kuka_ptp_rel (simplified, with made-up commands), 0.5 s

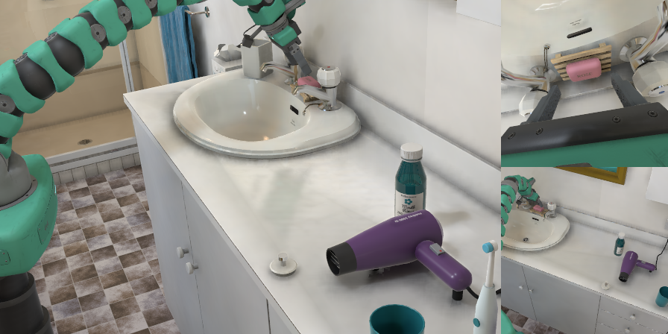R joints -7 22 -13 5 0 22 24, 783 325 123, 44 7 -89, -15 99 0, 85. Torso joints 318. Camera 428 -1320 687, 11 89 -45, 98 -16 -8

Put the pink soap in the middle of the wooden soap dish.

PTP_REL {A1 -0.28, A2 -1.38, A3 0.13, A4 0.51, A5 1.76, A6 0.58, A7 -0.62}
